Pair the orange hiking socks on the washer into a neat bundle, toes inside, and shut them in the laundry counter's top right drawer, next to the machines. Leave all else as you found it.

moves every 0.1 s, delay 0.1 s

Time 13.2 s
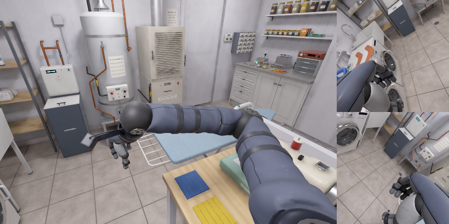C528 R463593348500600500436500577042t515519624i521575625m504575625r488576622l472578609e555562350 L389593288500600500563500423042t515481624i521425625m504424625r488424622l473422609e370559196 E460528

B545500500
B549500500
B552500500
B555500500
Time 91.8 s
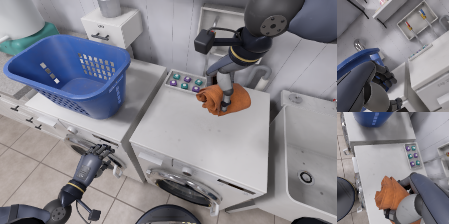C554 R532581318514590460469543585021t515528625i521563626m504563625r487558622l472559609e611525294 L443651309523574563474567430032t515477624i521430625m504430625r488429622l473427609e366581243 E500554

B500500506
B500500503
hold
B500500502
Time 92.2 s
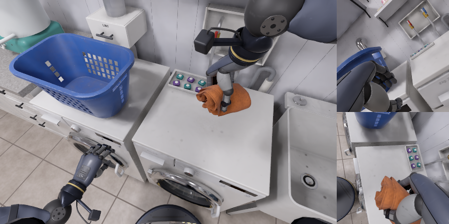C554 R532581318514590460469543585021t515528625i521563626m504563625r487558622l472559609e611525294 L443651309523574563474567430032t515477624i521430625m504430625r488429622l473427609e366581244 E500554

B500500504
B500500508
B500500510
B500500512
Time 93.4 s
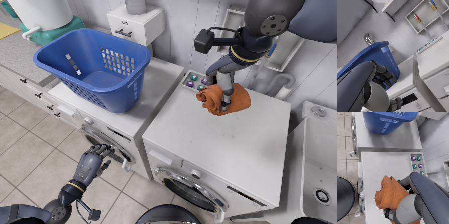C554 R532581318514590460469543585021t515528625i521563626m504563625r487558622l472559609e611525294 L443651309523574563474567430032t515477624i521430625m504430625r488429622l473427609e366581243 E500554

B500500513
B500500511
B500500508
B500500506
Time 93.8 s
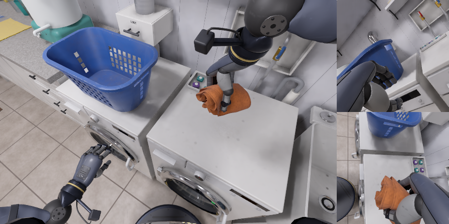C554 R532581318514590460469543585021t516528625i521563626m504563625r487558622l472559609e611525294 L443651309523574563474567430032t515477624i521430625m504430625r488429622l473427609e366581243 E500554

hold
B500500502
B500500502
B500500505
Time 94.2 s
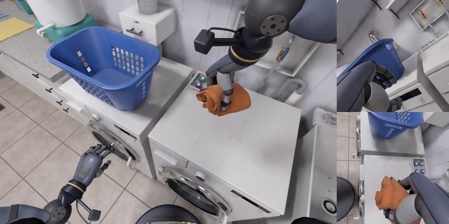C554 R532581318514590460469543585021t516528625i521563626m504563625r487558622l472559609e611525294 L443651309523574563474567430032t515477624i521430625m504430625r488429622l473427609e366581243 E500554

B500500507
B500500510
B500500512
B500500514
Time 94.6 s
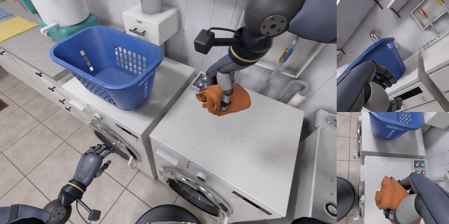C554 R532581318514591460469543585021t516528625i521563626m504563625r487558622l472559609e611525294 L443651309523574563474567430032t515477624i521430625m504430625r488429622l473427609e366581243 E500554

B500500516
B500500517
B500500517
B500500517
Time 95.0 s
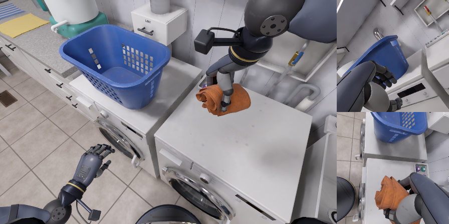C554 R532581318514591460469543585021t516528625i521563626m504563625r487558622l472559609e611525294 L443651309523574563474567430032t515477624i521430625m504430625r488429622l473427609e366581243 E500554

B500500517
B500500516
B500500514
B500500512
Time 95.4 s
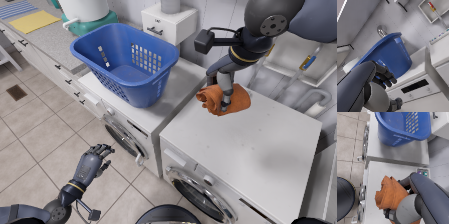C554 R532581318514590460469543585021t516528625i521563626m504563625r487558622l472559609e611525294 L443651309523574563474567430032t515477624i521430625m504430625r488429622l473427609e366581243 E500554

B500500511
B500500509
B500500506
hold
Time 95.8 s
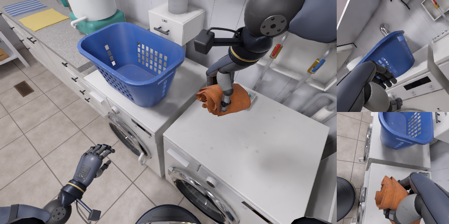C554 R532581318514590460469543585021t516528625i521563626m504563625r487558622l472559609e611525294 L443651309523574563474567430032t515477624i521430625m504430625r488429622l473427609e366581244 E500554

B500500501
B500500502
B500500505
B500500508
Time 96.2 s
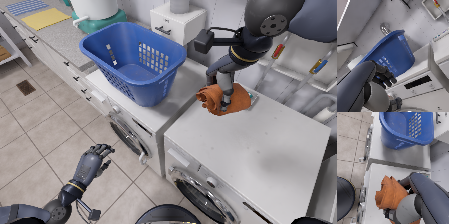C554 R532581318514591460469543585021t516528625i521563626m504563625r487558622l472559609e611525294 L443651309523574563474567430032t515477624i521430625m504430625r488429622l473427609e366581243 E500554

B500500511
B500500513
B500500514
B500500515
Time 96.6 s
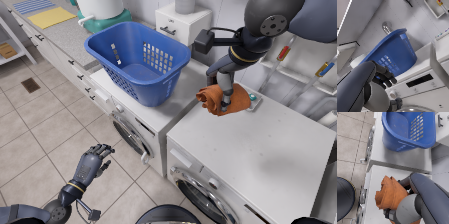C554 R532581318514591460469543585021t516528625i521563626m504563625r487558622l472559609e611525294 L443651309523574563474567430032t515477624i521430625m504430625r488429622l473427609e366581244 E500554

B500500516
B500500517
B500500517
B500500517
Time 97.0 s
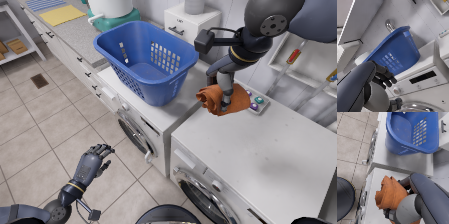C554 R532581318514590460469543585021t516528625i521563626m504563625r487558622l472559609e611525294 L443651309523574563474567430032t515477624i521430625m504430625r488429622l473427609e366581243 E500554

B500500516
B500500514
B500500512
B500500511
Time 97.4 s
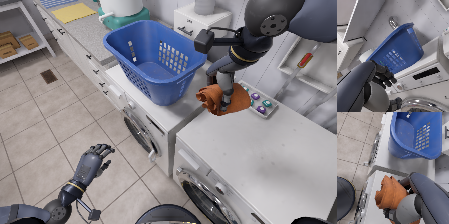C554 R532581318514590460469543585021t516528625i521563626m504563625r487558622l472559609e611525294 L443651309523574563474567430032t515477624i521430625m504430625r488429622l473427609e366581244 E500554

B500500509
B500500506
hold
B500500501
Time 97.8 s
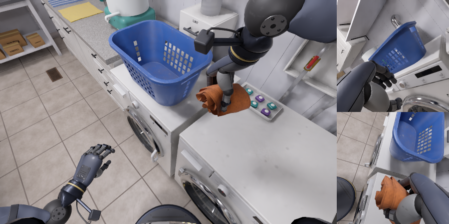C554 R532581318514590460469543585021t516528625i521563626m504563625r487558622l472559609e611525294 L443651309523574563474567430032t515477624i521430625m504430625r488429622l473427609e366581244 E500554

B500500502
B500500505
B500500508
B500500511
